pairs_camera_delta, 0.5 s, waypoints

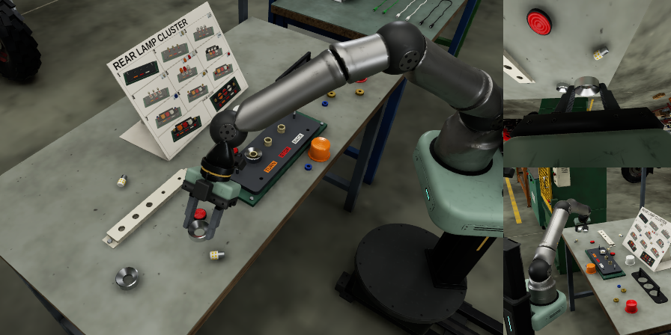R -112 129 858, -30 92 25, 86 37 -34, 47. Base. Camera 810, 1 -69 -73

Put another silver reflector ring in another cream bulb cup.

position x=+77 y=-122 z=+115 rotation rx=+0.0 ry=-8.3 rz=-9.2 grip=-11 | base forward=+0 left=+0 turn_left=+0.0
